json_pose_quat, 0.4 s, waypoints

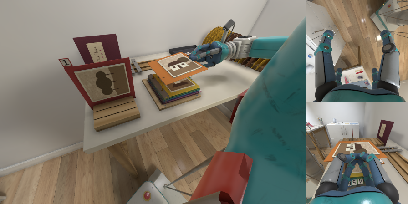R 291 -419 87, 46 88 -10, 60 -39 -70, 1, tips 0 -8 123, 7 0 122, 0 6 123, -7 0 123. L 343 467 347, 0 1 -100, 0 -100 -1, 126, tips 0 73 123, 73 0 123, 0 -73 123, -73 0 123. Base. Head -45 46. Camera 133 -57 248, 49 -49 -72, -71 -71 0
{"right": {"position": [0.291, -0.419, 0.087], "rotation": [0.541, -0.731, -0.117, -0.400], "gripper": 0.001, "thumb": [0.000, -0.008, 0.123], "index": [0.007, 0.000, 0.122], "middle": [0.000, 0.006, 0.123], "ring": [-0.007, 0.000, 0.123]}, "left": {"position": [0.343, 0.467, 0.347], "rotation": [0.004, -1.000, -0.001, 0.001], "gripper": 0.126, "thumb": [0.000, 0.073, 0.123], "index": [0.073, 0.000, 0.123], "middle": [0.000, -0.073, 0.123], "ring": [-0.073, 0.000, 0.123]}, "base": [0.000, 0.000, 0.000], "head": [-0.786, 0.801]}

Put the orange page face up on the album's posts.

{"right": {"position": [0.292, -0.419, 0.081], "rotation": [0.528, -0.744, -0.116, -0.394], "gripper": 0.000, "thumb": [0.000, 0.020, 0.097], "index": [-0.031, 0.000, 0.083], "middle": [0.000, -0.033, 0.081], "ring": [0.032, 0.000, 0.082]}, "head": [-0.784, 0.801]}
